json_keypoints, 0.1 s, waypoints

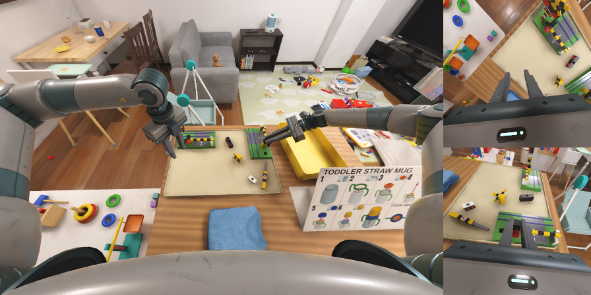R 632 -259 93, 3 80 -60, 100 -2 1, 19. L 463 158 240, 0 0 -100, 81 -58 0, 39. Camera 130 -3 696, 60 -1 -80, -2 -100 0
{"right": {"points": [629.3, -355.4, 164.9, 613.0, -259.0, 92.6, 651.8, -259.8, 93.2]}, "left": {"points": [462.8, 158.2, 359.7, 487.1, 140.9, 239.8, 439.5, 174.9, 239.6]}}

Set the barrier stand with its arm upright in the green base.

{"right": {"points": [631.5, -354.1, 157.0, 622.5, -258.8, 84.0, 642.6, -258.8, 84.3]}, "left": {"points": [461.5, 157.1, 359.7, 487.0, 140.9, 240.0, 439.4, 175.0, 239.5]}}
